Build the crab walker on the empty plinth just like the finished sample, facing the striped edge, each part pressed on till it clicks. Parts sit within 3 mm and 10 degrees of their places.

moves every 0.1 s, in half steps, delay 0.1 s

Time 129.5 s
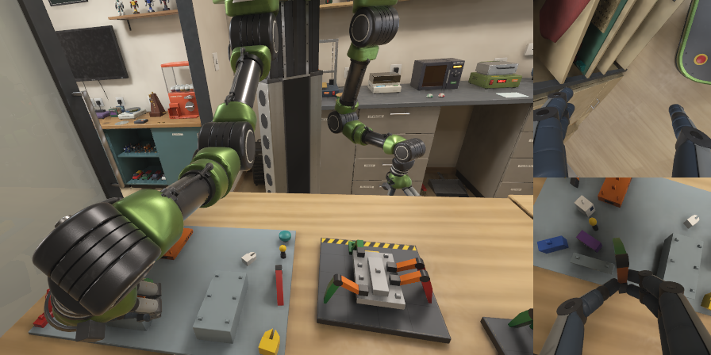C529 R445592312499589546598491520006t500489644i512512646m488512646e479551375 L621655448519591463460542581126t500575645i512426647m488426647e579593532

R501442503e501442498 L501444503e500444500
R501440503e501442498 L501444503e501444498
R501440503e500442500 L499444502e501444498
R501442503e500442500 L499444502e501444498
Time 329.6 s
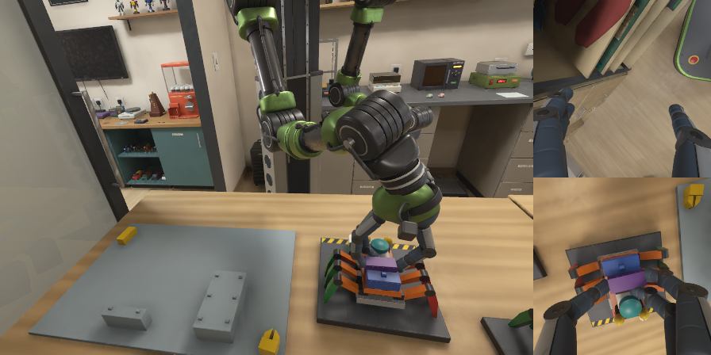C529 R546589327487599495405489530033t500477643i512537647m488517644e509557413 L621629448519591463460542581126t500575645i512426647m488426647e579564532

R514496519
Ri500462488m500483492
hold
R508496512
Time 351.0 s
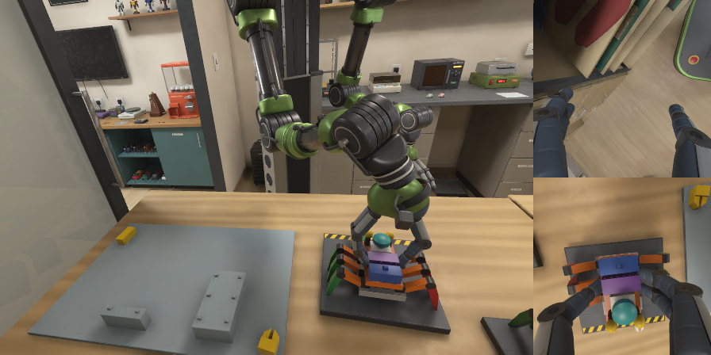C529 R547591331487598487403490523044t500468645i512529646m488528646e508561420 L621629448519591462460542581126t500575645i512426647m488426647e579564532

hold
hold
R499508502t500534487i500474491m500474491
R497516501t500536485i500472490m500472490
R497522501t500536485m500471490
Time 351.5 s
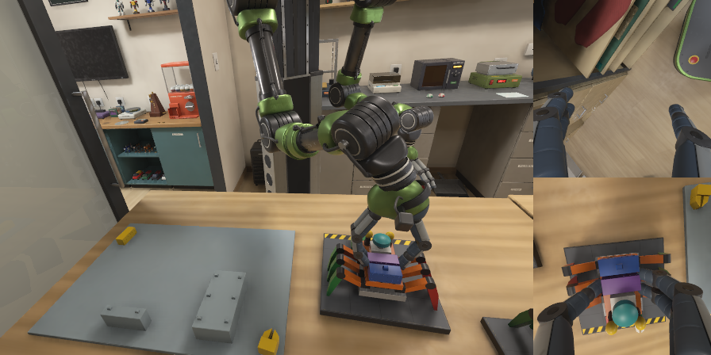C529 R547592331487598486403491523043t500468644i512529646m488528646e508561420 L621629448519591462460542581126t500575645i512426647m488426647e579564532

R497526501i500471490
R496528500t500535486
R496524500t500536485i500472491
R497512501
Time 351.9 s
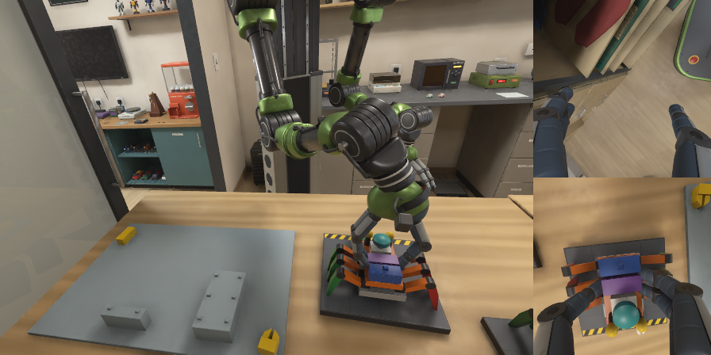C529 R547592331487598486403491523043t500469644i512529646m488529646e508561420 L621629449519591462459542581126t500575645i512426647m488426647e579564532

R497500501
R497494501
R497490501
hold
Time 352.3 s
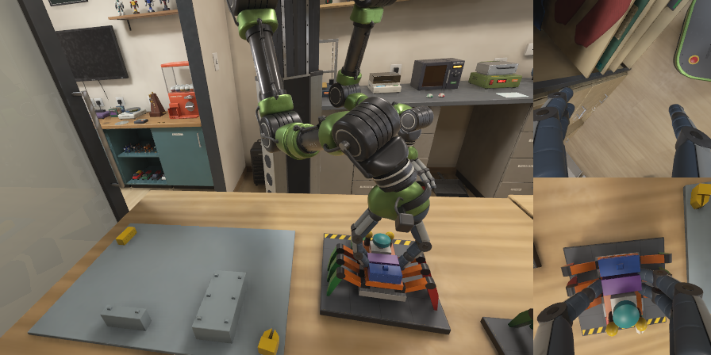C529 R547592331487598487403490523043t500469644i512529646m488529646e508561420 L621629448519591462459542581126t500575645i512426647m488426647e579564532

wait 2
R499494502t500528490i500478493m500478493
R499498502500500500500t500510498i500492499m500492499
Rt500499500i500501500m500501500
Rt500498500i500502500m500502500
R499498502t500498500i500503500m500503500
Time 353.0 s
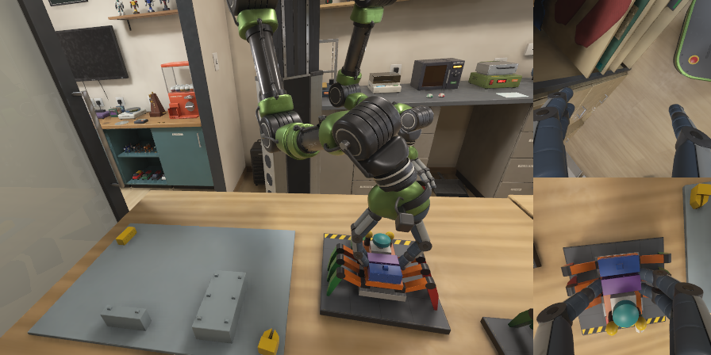C529 R547592331487598487403490523046t500467644i512530646m488529647e508561420 L621629448519591462460542581126t500575645i512426647m488426647e579564532

Rt500497500i500504500m500504500
R499492502i500503500m500503500
R499486502
R499474502t500500501i500502500m500503500
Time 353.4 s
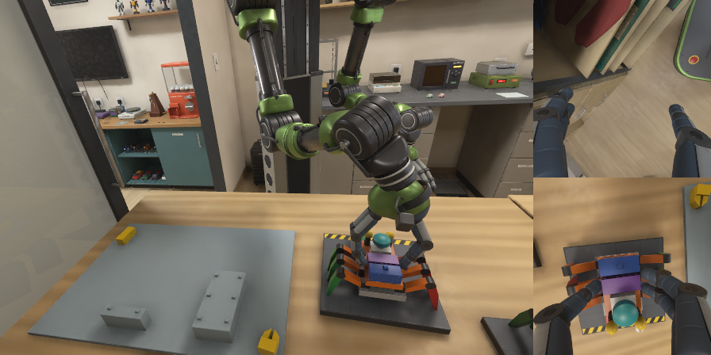C529 R547591331487598487403490523053t500464644i512534646m488533647e508561419 L621629448519591463460542581126t500575645i512426647m488426647e579564532

R494466499501500498500t500504501i500496500m500496500
R467454486503502497500m500495500
R435450470506504496500t500505500i500495500
R400458453509506495500t500499500i500495500m500495500
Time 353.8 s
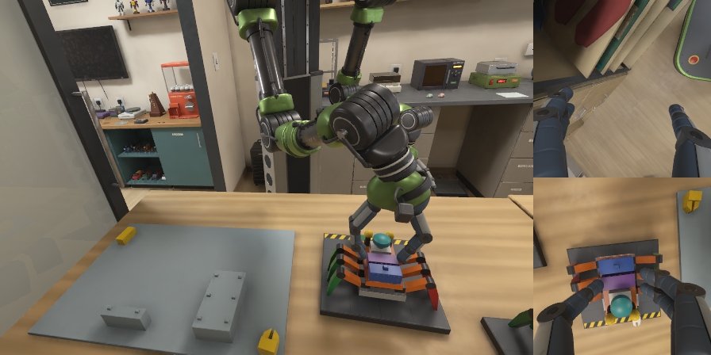C529 R545586330488598488403491523048t500466645i512531646m488531647e508560418 L621629448519591462459542581126t500575645i512426647m488426647e579564532

R376476443509508495500i500495500m500496500
R364488437509508493500t500504499i500498499m500497499
R358496435511510494500t500518496i500490498m500489497
R357500432511510494500t500505500i500499500m500499500
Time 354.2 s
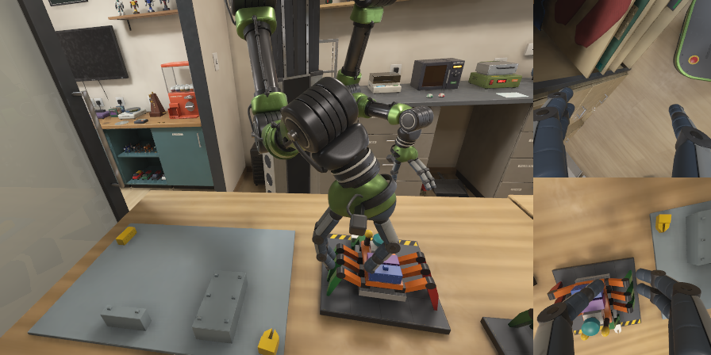C529 R527582321490599493404493527041t500468645i512527646m488526646e503557410 L621629448519591462460542581126t500575645i512426647m488426647e579564532

R359510433511510494500t500500501i500500501m500500501
R364530437509508493500t500496502m500504501
R378554444507508494500
R411574460504506495500
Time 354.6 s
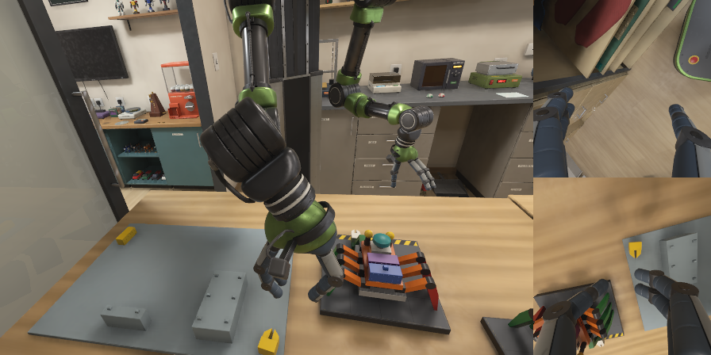C529 R505585311494600500405494531035t500473645i512525646m488525646e494552401 L621629448519591462460542581126t500575645i512426647m488426647e579564532

R444582478m500501500
R473572491
R492554499
R497534501
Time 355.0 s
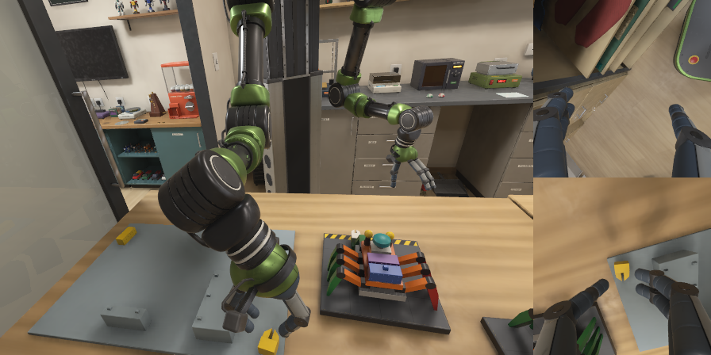C529 R496597307496600502406495533036t500473645i512525646m488526646e489549397 L621629448519591463460542581126t500575645i512426647m488426647e579564532

R499518502
R499508502
hold
hold
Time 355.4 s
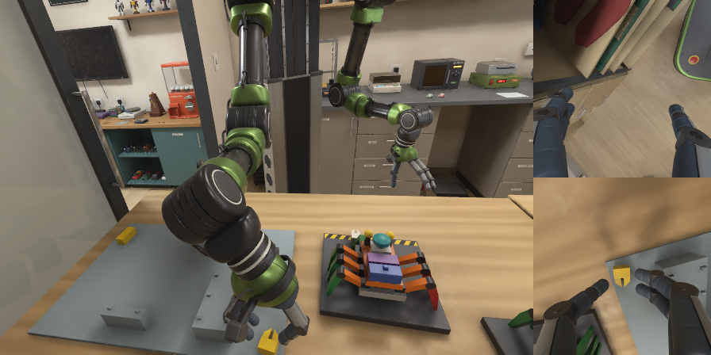C529 R495600306496600502406495533036t500473645i512525646m488526646e489549397 L621629448519591463460542581126t500575645i512426647m488426647e579564532

hold
hold
hold
R501498503
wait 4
R503498503
hold
hold
hold
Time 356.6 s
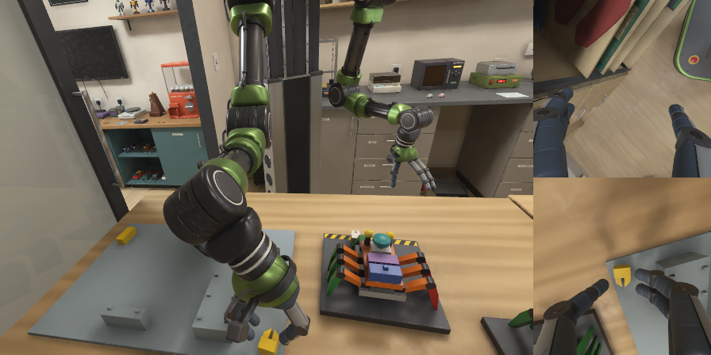C529 R496601307496600501406495533036t500473645i512525646m488526646e489549398 L621629448519591463460542581126t500575645i512426647m488426647e579564532

R500510504502500501500
R499524506
R499536506
R499542506t500504500i500496500m500497500
R500536504t500505500i500495500m500496500
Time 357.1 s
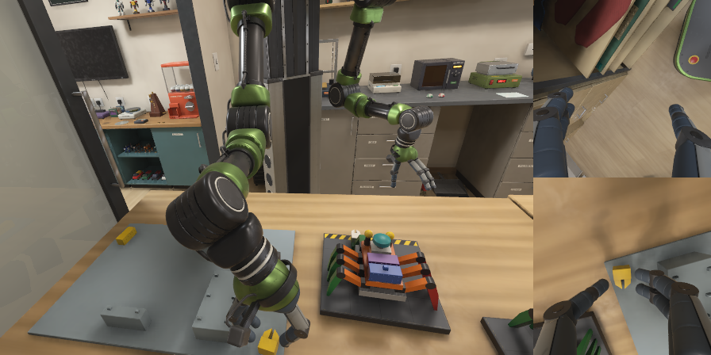C529 R496604307495600502406495533036t500473645i512525646m488526646e489549398 L621629448519591463460542581126t500575645i512426647m488426647e579564532

R500528504
R501516503t500505500i500495500m500496500
R501508503t500505500i500495500m500496500
Rt500499500i500500501m500496500
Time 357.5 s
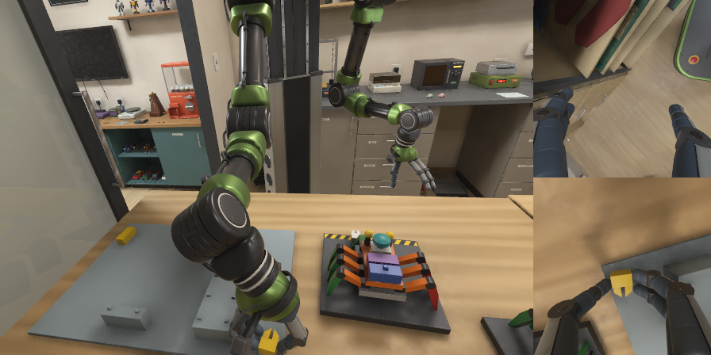C529 R496609307495600503406495533027t500478645i512521647m488522646e489550398 L621629448519591463460542581126t500575645i512426647m488426647e579564532

Rt500506498i500495498m500497499
Rt500519492i500484494m500486495
Rt500531484i500475489m500477491
Rt500534481i500472487m500474489
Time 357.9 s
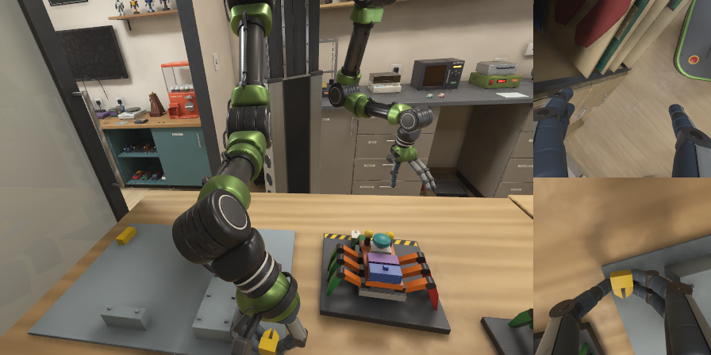C529 R496610307495600502406495533022t500480645i512520646m488520646e489550398 L621629448519591463460542581126t500575645i512426647m488426647e579564532

hold
R499492502t500531483
R499486502i500471487m500474488
R499472502
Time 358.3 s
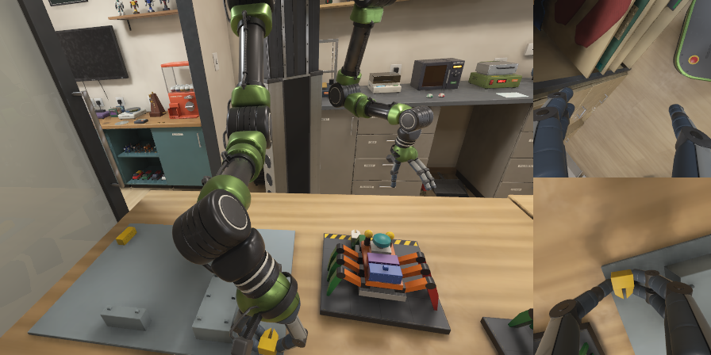C529 R496609307495600502406495533021t500482644i512520646m488520646e489550398 L621629448519591463460542581126t500575645i512426647m488426647e579564532

R501462503
R501466503
hold
hold
